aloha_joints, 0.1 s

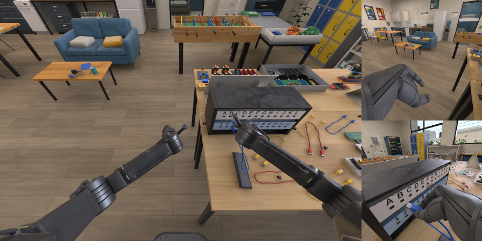R joints 28 47 -47 106 0 -72 131, 582 -274 206, 61 28 -74, 42 -91 0, 1, tips 13 32 104, 13 54 105, 6 38 52, -8 35 47, -18 35 43. L joints 31 12 -56 85 -16 -70 124, 592 26 143, 49 -41 -77, -64 -77 0, 11, tips 13 -23 104, 13 -56 105, 6 -37 62, -8 -33 56, -18 -34 49. Torso joints 923. Base. Head 0 48. Camera 133 -1 741, 67 0 -75, 0 -100 0
[0.546, 0.218, -0.986, 1.477, -0.271, -1.226, 2.159, 0.14, 0.013, -0.023, 0.104, 0.013, -0.056, 0.105, 0.006, -0.037, 0.062, -0.008, -0.033, 0.056, -0.018, -0.034, 0.049, 0.489, 0.818, -0.821, 1.844, 0.008, -1.250, 2.287, 0.01, 0.013, 0.032, 0.104, 0.013, 0.054, 0.105, 0.006, 0.038, 0.052, -0.008, 0.035, 0.047, -0.018, 0.035, 0.043, 0.923, 0.000, 0.000, 0.000, -0.001, 0.839]

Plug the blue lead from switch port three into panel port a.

[0.542, 0.225, -0.985, 1.488, -0.270, -1.226, 2.159, 0.14, 0.013, -0.023, 0.104, 0.013, -0.055, 0.105, 0.006, -0.037, 0.062, -0.008, -0.034, 0.055, -0.018, -0.034, 0.049, 0.488, 0.818, -0.822, 1.853, 0.005, -1.259, 2.288, 0.01, 0.014, 0.044, 0.100, 0.014, 0.042, 0.102, 0.006, 0.038, 0.052, -0.008, 0.035, 0.048, -0.018, 0.035, 0.043, 0.923, -0.004, 0.005, 0.001, -0.001, 0.839]
